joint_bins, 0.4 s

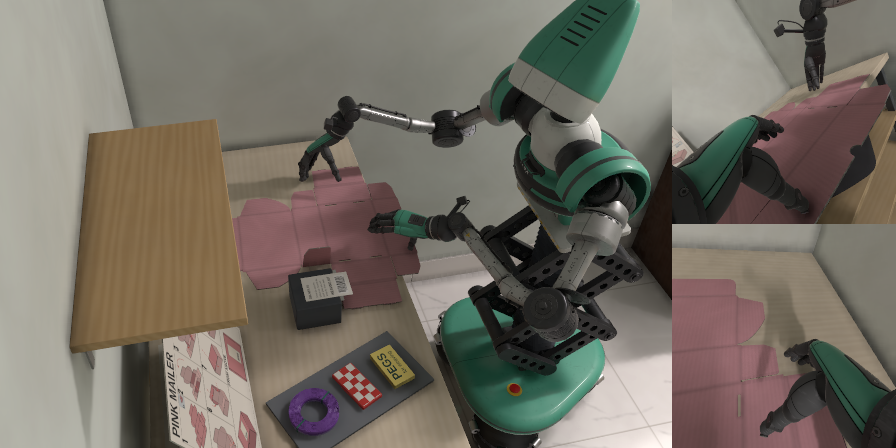R joints 37 34 -5 92 36 -86 49, 599 -328 50, 1 45 -89, 81 -53 -26, 96, tips 15 -12 123, 21 105 124, 4 106 125, -13 107 122, -28 104 102. L joints 60 42 -83 124 -1 -46 71, 454 -54 43, 32 -35 -88, -74 49 -47, 96, tips 15 13 123, 22 -106 124, 4 -106 125, -13 -107 122, -28 -104 102. Torso joints 199. Base. Camera 885 1207 1285, -16 -72 -67, -98 21 0

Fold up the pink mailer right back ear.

125 127 129 125 131 135 123 255 128 128 128 128 128 128 128 128 128 128 128 128 128 128 128 121 126 128 120 120 134 130 255 128 128 128 128 128 128 128 128 128 128 128 128 128 128 128 128 128 128 128
